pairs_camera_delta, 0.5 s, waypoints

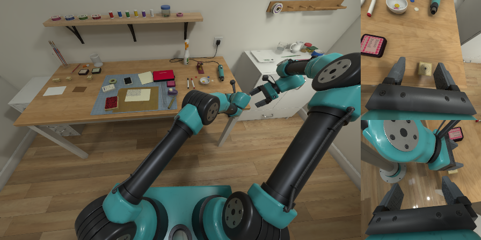R 450 -128 784, -71 43 56, -3 -81 59, 88. L 343 -168 928, -2 -28 96, 100 -3 2, 66. Camera 742, 0 -59 -81

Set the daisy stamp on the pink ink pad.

R: rotation rx=-0.2 ry=-0.5 rz=+0.5 | L: position x=+17 y=+7 z=-3 rotation rx=-0.9 ry=-0.2 rz=-0.4
